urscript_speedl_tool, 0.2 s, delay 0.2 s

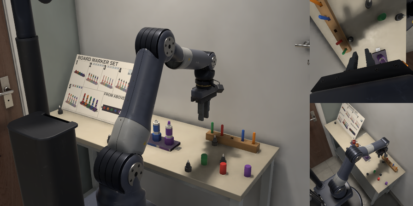R 172 557 1263, -1 100 -1, -65 -1 -76, 24. Base. Camera 693, -1 37 93, 100 3 0

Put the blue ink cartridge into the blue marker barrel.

speedl(in_tool([0.194, -0.133, -0.002, 0.00, 0.00, 0.00]), a=5)
rq_move(199)
set_base([0.000, 0.000, 0.00])
